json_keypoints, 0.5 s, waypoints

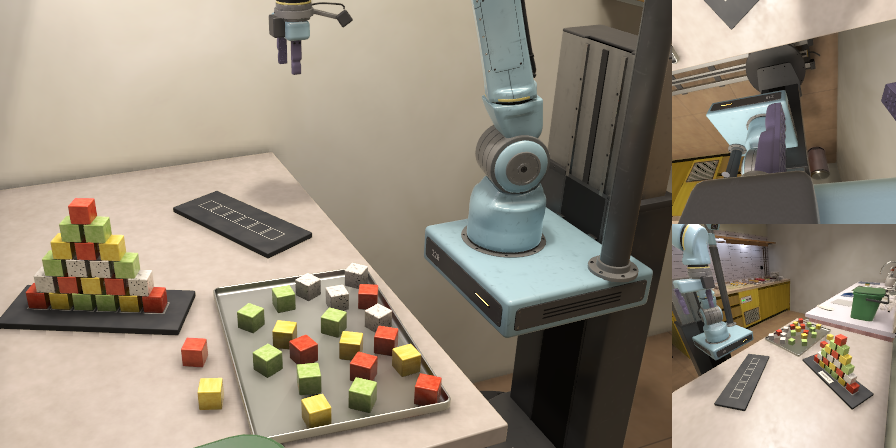R 438 -162 1174, 0 0 -100, 0 -100 0, 72. Base. Camera 862 1148 1543, -32 -83 -45, -93 36 0
{"arm": {"points": [437.9, -162.3, 1294.5, 438.0, -116.0, 1174.6, 437.9, -208.0, 1174.4]}, "base": [0.0, 0.0, 0.000]}

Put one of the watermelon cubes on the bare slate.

{"arm": {"points": [437.9, -160.7, 1294.7, 438.0, -114.6, 1174.7, 438.0, -206.6, 1174.7]}, "base": [-1.2, 120.3, 0.001]}
